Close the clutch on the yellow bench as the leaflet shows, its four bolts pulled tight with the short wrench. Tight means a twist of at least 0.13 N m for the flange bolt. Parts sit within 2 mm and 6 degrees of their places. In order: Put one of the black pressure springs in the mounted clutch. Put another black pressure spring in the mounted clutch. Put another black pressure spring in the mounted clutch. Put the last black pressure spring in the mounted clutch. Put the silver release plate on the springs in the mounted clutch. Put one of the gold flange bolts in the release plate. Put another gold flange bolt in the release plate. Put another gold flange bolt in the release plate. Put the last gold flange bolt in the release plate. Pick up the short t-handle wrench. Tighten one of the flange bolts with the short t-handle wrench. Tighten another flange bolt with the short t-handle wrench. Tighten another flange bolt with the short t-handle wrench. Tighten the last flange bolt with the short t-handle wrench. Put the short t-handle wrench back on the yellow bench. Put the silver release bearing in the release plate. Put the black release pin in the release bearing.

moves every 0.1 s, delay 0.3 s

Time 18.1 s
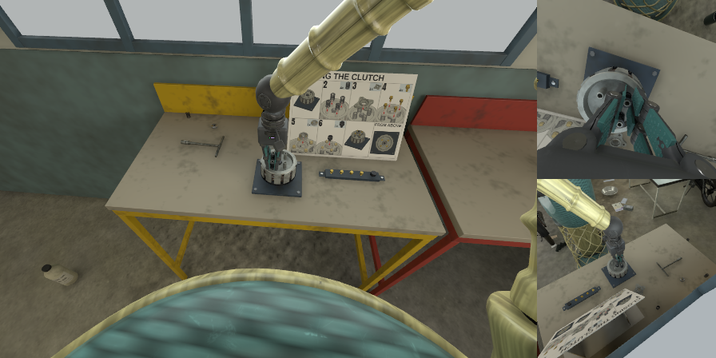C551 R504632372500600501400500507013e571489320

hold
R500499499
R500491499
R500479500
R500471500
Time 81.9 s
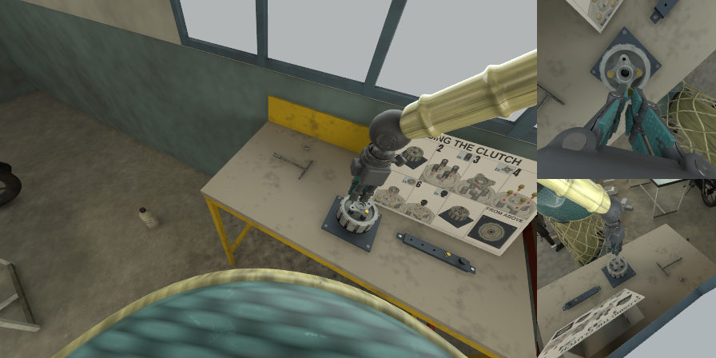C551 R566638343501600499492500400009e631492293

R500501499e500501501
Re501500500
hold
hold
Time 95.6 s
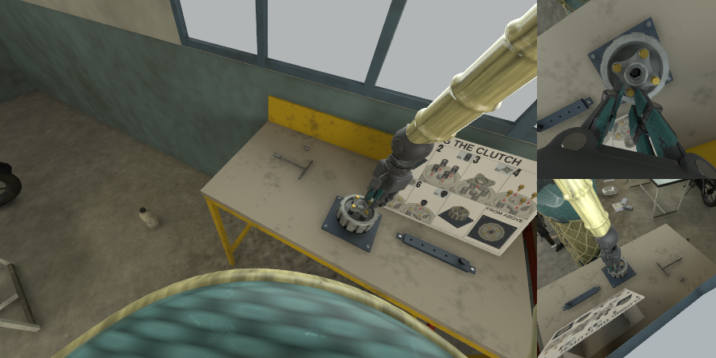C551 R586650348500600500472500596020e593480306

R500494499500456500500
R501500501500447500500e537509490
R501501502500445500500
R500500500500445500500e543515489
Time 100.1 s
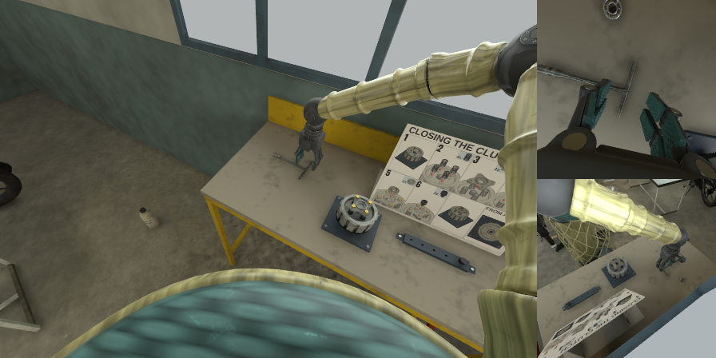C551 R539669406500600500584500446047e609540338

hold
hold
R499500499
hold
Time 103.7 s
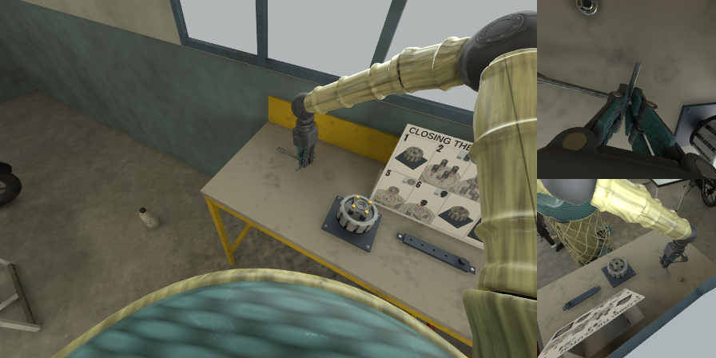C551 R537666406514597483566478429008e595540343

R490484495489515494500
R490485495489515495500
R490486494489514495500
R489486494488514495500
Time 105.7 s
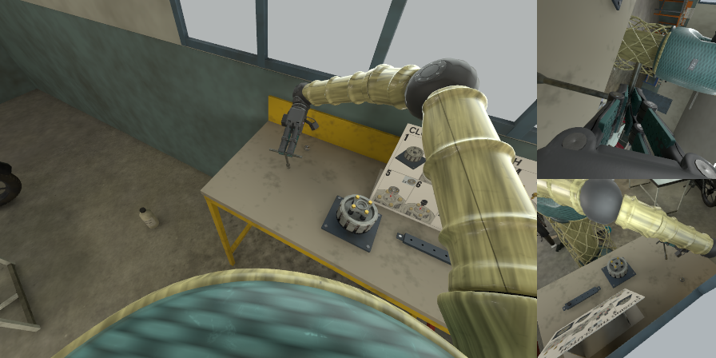C551 R515640392468539413487408464008e585561349

R497500495490515507500
R497501496490515508500
R498502497491515508500e529520491
R499502498492514508500
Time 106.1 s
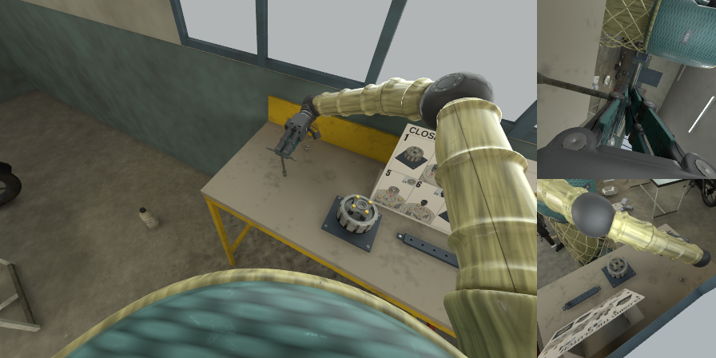C551 R512639390447520418489402483008e595566347

R500501498495509505500
R499501498
hold
hold
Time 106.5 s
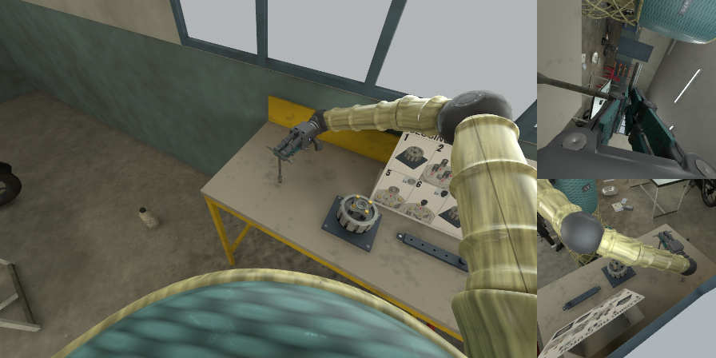C551 R511639389429502430498400498008e607573344

hold
hold
hold
hold
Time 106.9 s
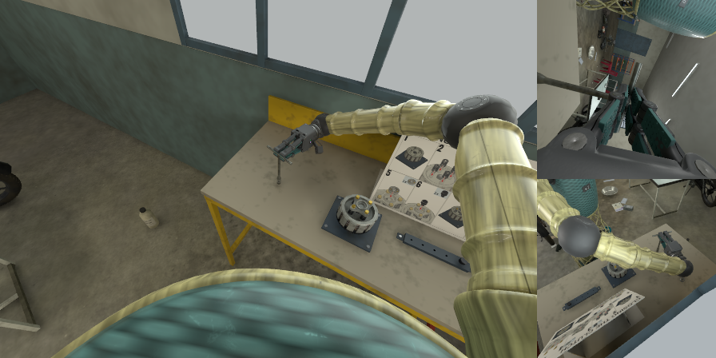C551 R511640389427500432500400500008e609574343

R500501500499500501500
R500504500498500502500
R500506500498500502500
R499506499
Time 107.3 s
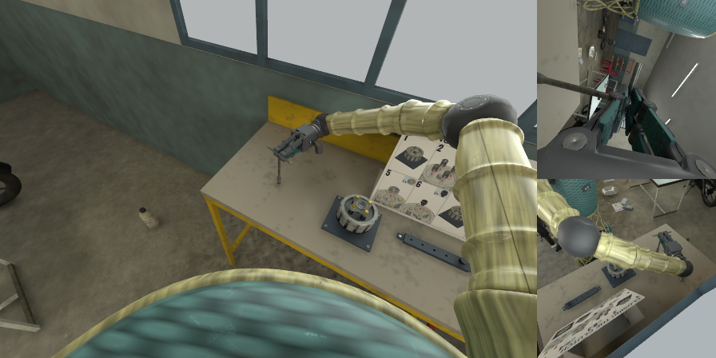C551 R511640389427500432500400500008e609574343

R499505499
R500505499
R500499500
hold
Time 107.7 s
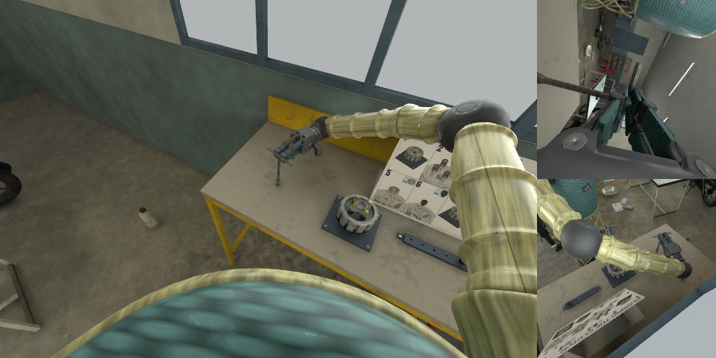C551 R511642389427497432502400502008e608577343

hold
hold
hold
hold
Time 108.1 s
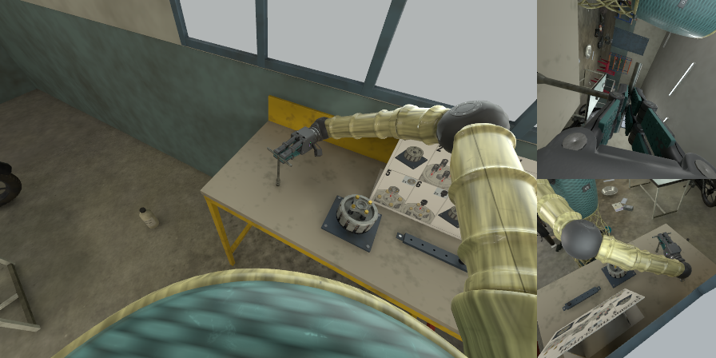C551 R511642389427497432502400502008e608577343

hold
R500501500
hold
R500502499
R499503499501500499500
R499502500505500494500
R500501500510500489500
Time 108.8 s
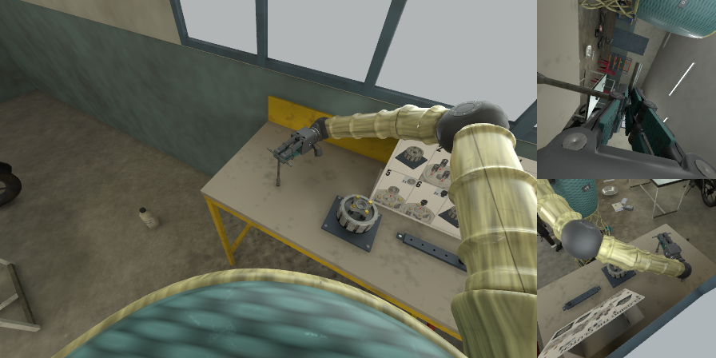C551 R511642389427497432502400502008e608578343

R500501500512500486500
R500502500513500486500
R500503500513500486500
R500504500513500485500
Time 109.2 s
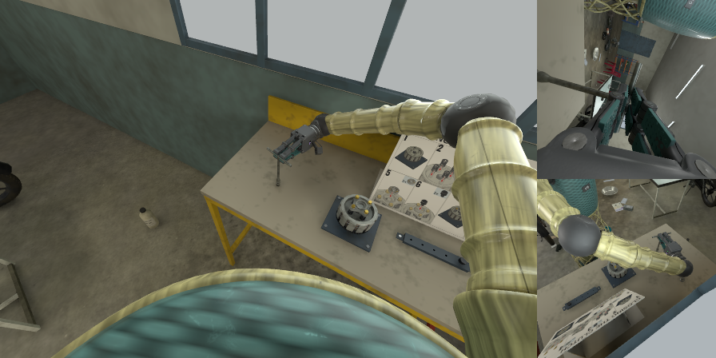C551 R511642389427504432497400497008e608572343

R500505500513500485500
R500505500513500485500
R500505500513500485500
R499505500513500485500
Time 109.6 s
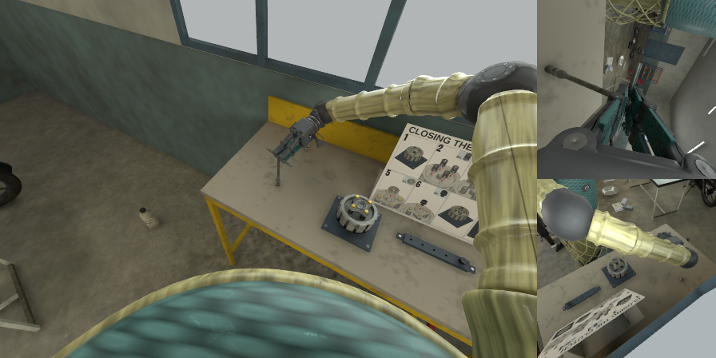C551 R511641389431534436475406477008e607556343

R499505499513499485500
R499505499513499485500
R499505499513500486500
R499505499513500486500
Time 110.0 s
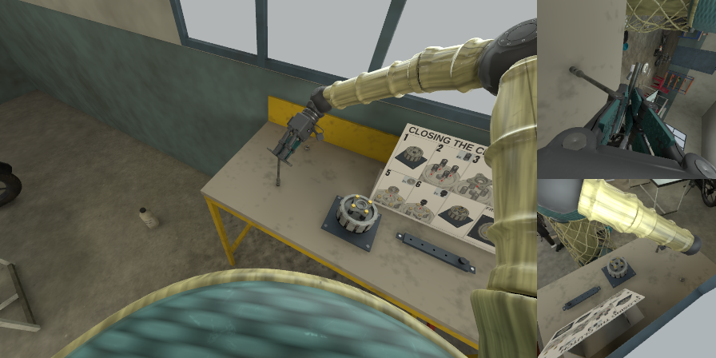C551 R511641389441559445457419460008e603539340

R498504499513500485500
R498504499513500485500
R498505499513500485500
R499505499513500486500
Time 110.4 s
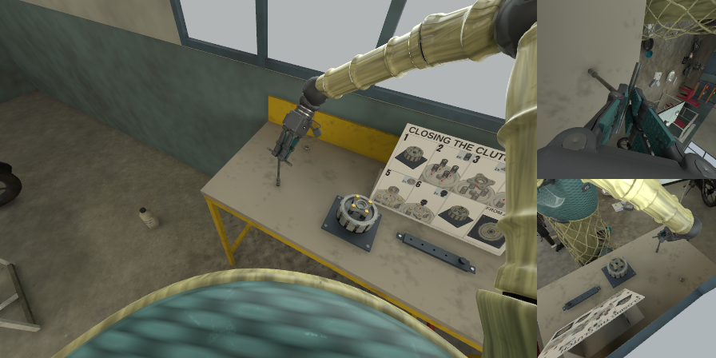C551 R510641388455579459442439446008e595522337

R499504499513499486500
R498504498512499485500
R497504498512500485500
R498504498512500485500
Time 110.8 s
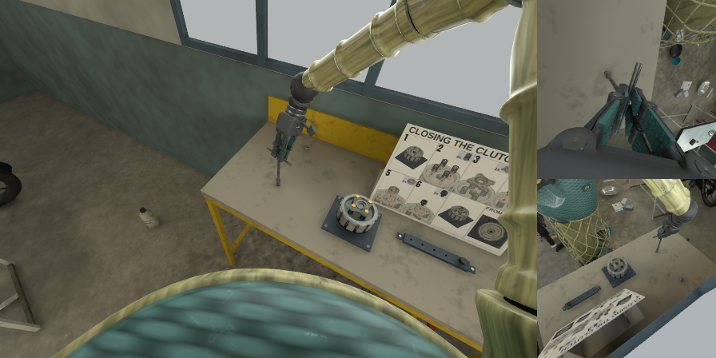C551 R510641388473593476432464436008e580506332

R499504498509500488500
R500503499506500492500
hold
R501503500501500498500
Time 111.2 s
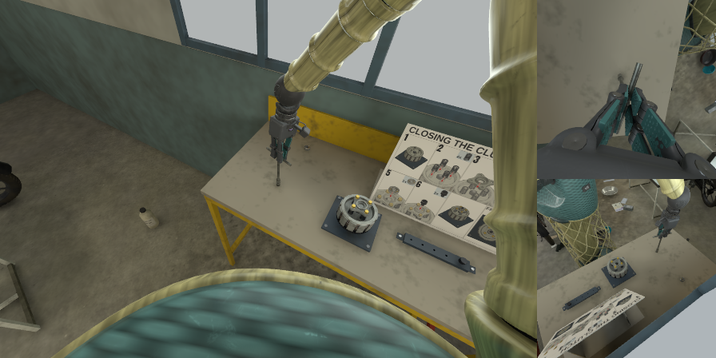C551 R509641387492600494428490432008e558493324

hold
hold
R500489500
R503478498499499499500
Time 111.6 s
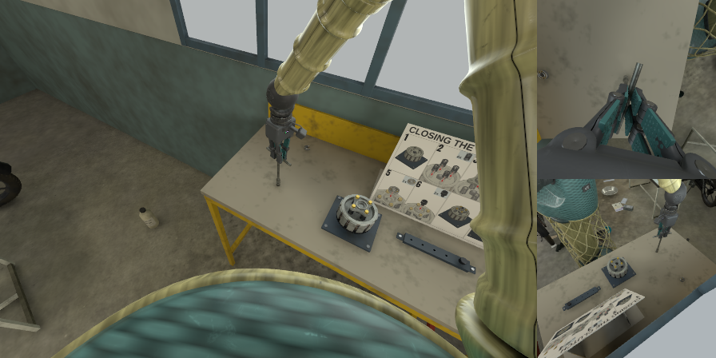C551 R509641387499600500427499432008e548490321

R515473489500493500500
R527476479500486500500
R535479474500482500500
R536481474499481500500
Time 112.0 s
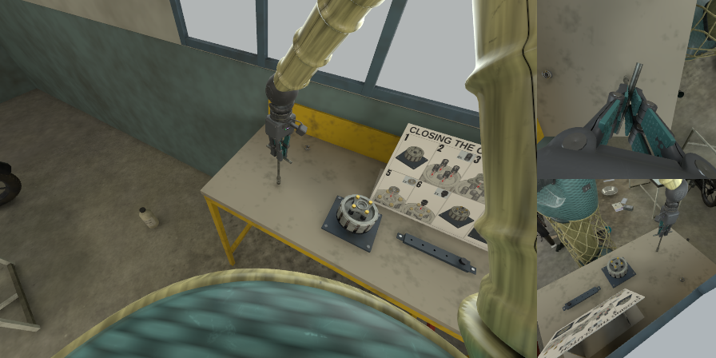C551 R509636386500600500427500431008e549487318

R535481474499481500500
R535481473500481500500
R536481473500481500500
R536481473499481499500
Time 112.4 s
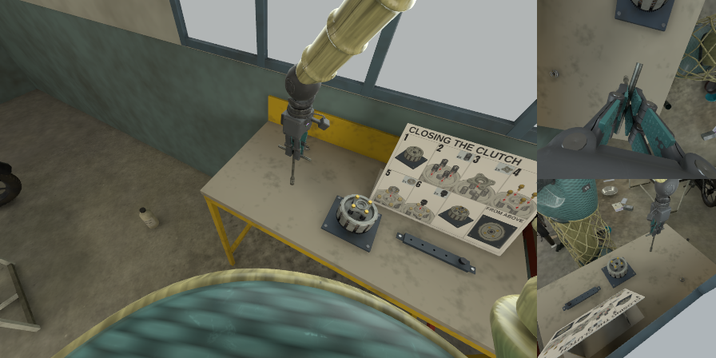C551 R523627377500600500446500416008e564478310

R536482474499482499500
R536482474499481500500
R536481473500481500500
R537481473500481500500
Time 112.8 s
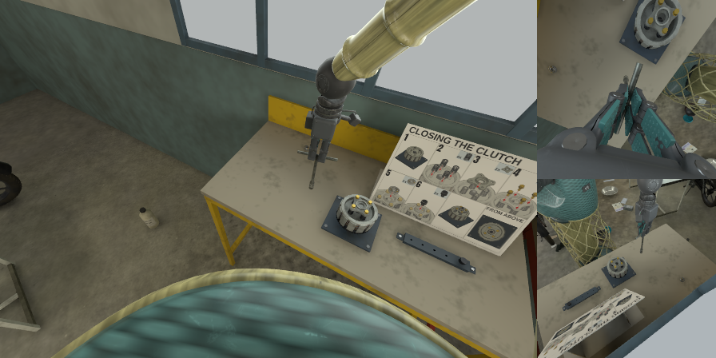C551 R539619365500600500473500404008e583471298

R536481473499481499500e549501462
R535481474499482499500
R536481474500482499500
R534483475500479500500
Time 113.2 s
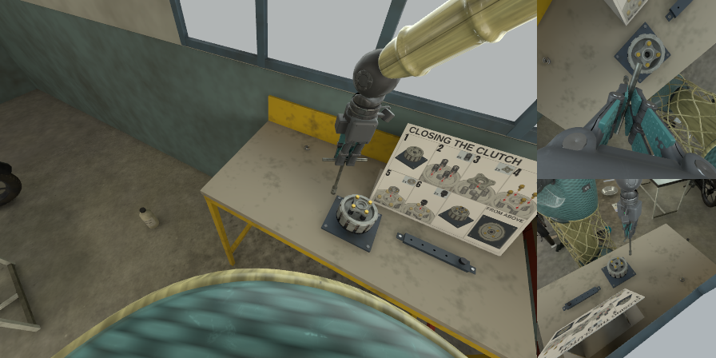C551 R555611354499600501501501400008e604469283

R521489484499466500500
R508496496499452499500
R500500503499446499500
R500501502500448500500e537532503
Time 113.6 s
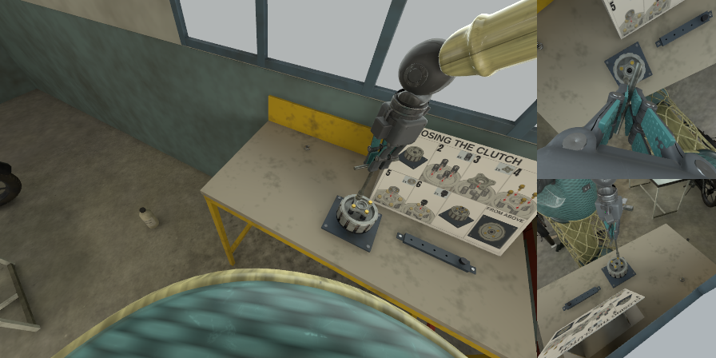C551 R570603343499600501530501405008e625471265

R509504496502464504500
R518508492502482508500
R522510492502491510500
R522511493501492510500
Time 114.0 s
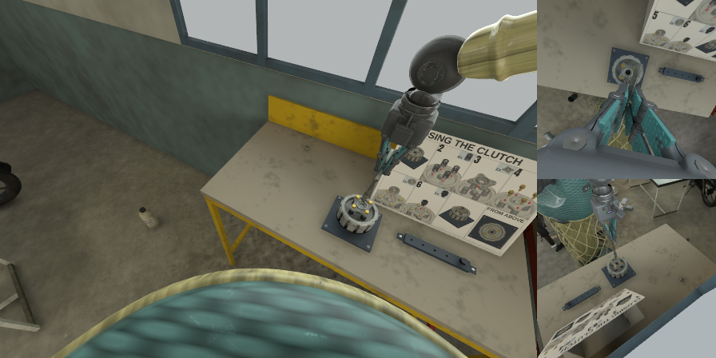C551 R573602342500600499587500451008e642483264

R520510493501492509500
R520510492502492508500
R516510493502493507500
R511509495501495506500
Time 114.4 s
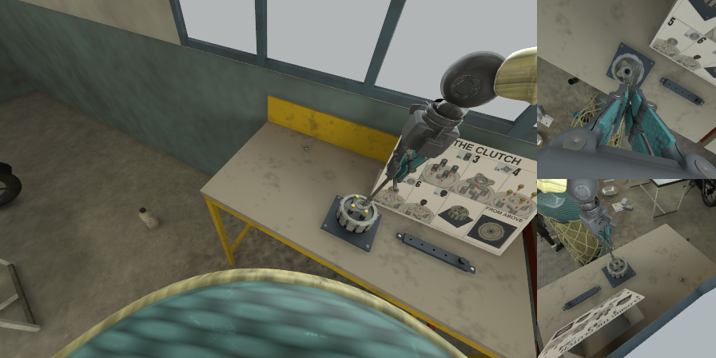C551 R581607339486599501595514471008e660499255

R505506498500497503500
R501502500
R499500500
R499499499
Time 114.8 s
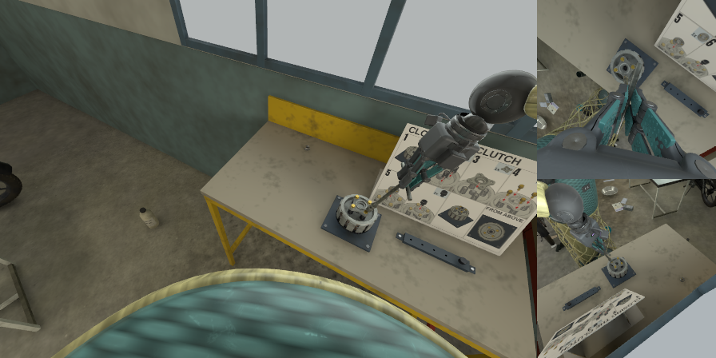C551 R588611336475597501595525481008e671514246

hold
hold
R498501500500500501500
R497502500
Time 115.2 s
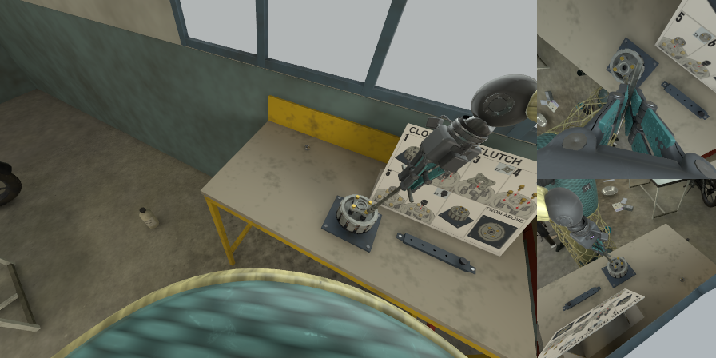C551 R589612336475597501595525482008e673515245

R497502500
R497501500
R497501500500500501500
R496501500
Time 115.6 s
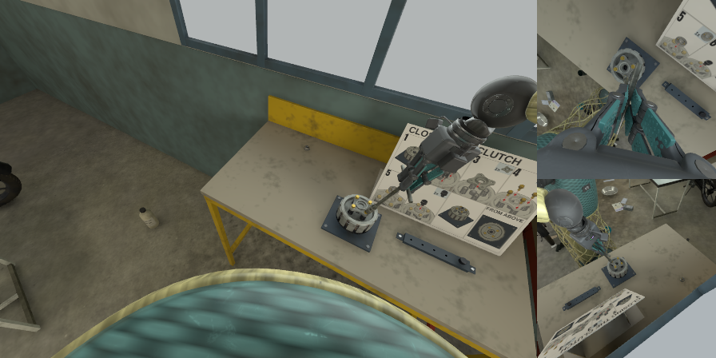C551 R589612336474596501595526482008e673516245

R496501500
R496502501500499500500
R497502501502493500500e503507502
R497502501503490500500
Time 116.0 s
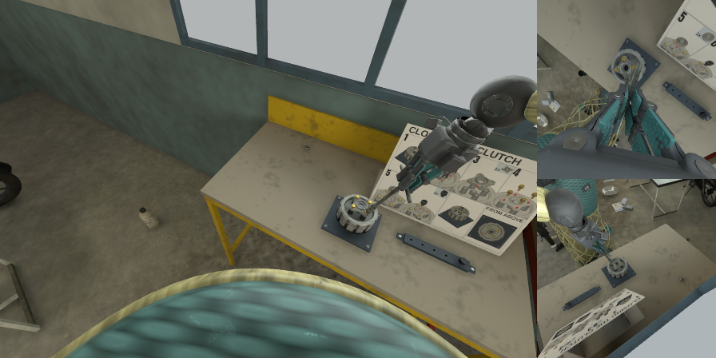C551 R588612336473596501595526482008e672515246

R498503500501498500500
R498503500498509501500
R498503500496515501500
R497503500496514501500
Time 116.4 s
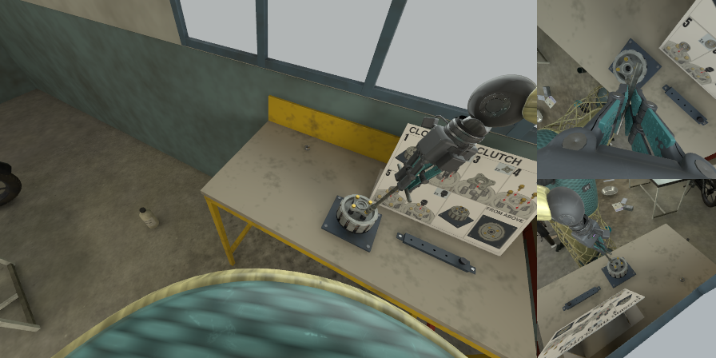C551 R587612337474596501596526491008e673517247

R497503500499503499500
R496504500501492498500
R495504501501492497500
R494504502499496496500
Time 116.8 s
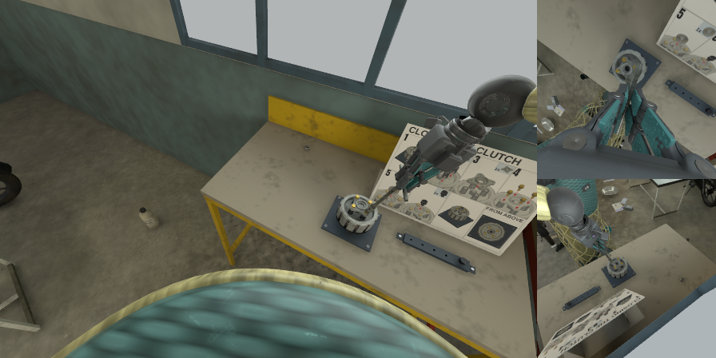C551 R587612337473596502593526474008e672514247

R492504502499499494500
R490504502499500493500
R488505502498500492500
R487505503498500491500
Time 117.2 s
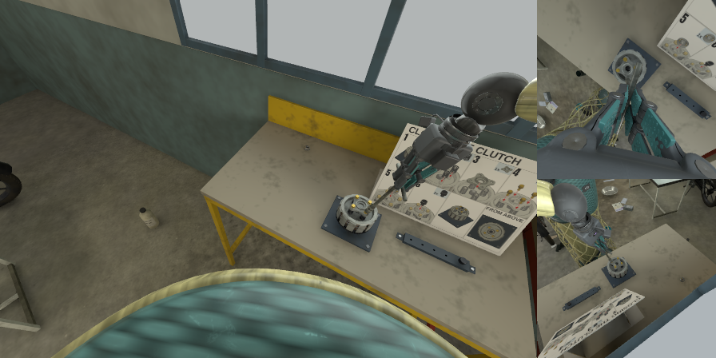C551 R585612337477597501596523482008e669511250

R487507503498500491500
R488508503498500491500
R491509502498500493500
R493509501499500495500
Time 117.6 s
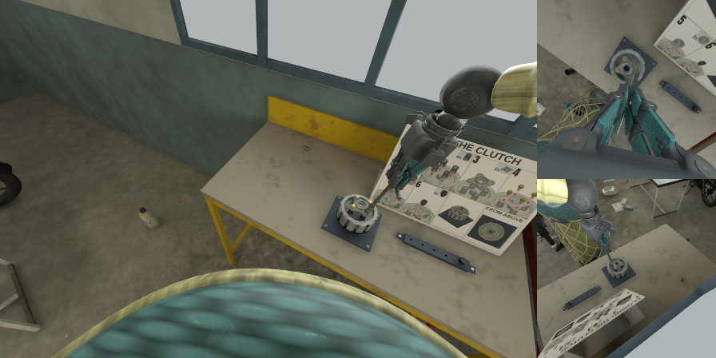C551 R581611338489599499598511482008e660500259

hold
R500510500
Re501504505
hold
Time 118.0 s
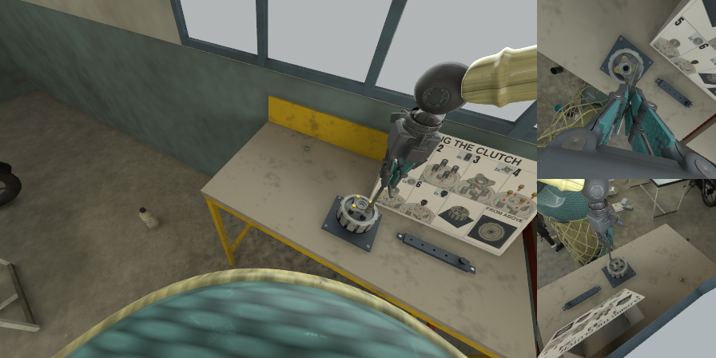C551 R577611339499600497598500482008e650492266

R500508500
R500501500
R502494500
R510493498501500506500e522516480
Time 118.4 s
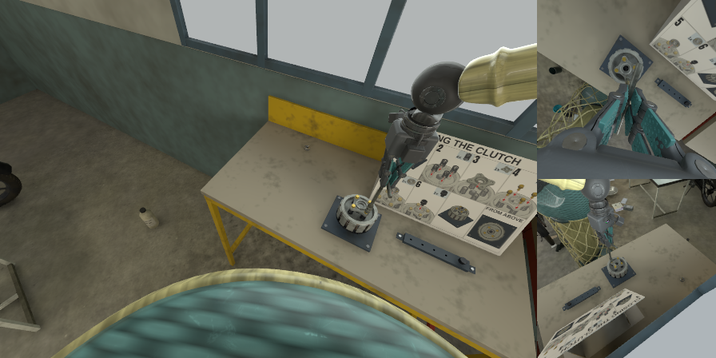C551 R576611339500600497598500482008e649492267

R517497496502500512500e542535467
R522502494503500515500
R522503496503500515500
R516504497503500513500
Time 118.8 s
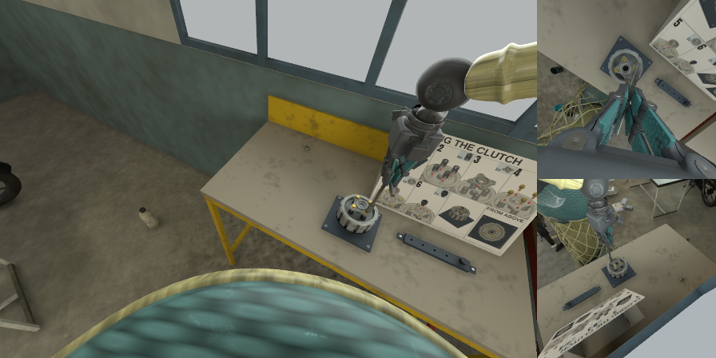C551 R578609338497600497598503482008e654494262

R510504497502500509500
R504503498501500505500
R501501499
R501500500
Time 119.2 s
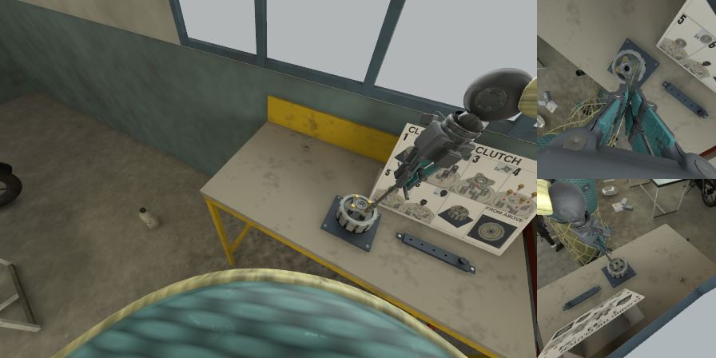C551 R586611337474597501595526482008e671514247

hold
hold
hold
R498502500
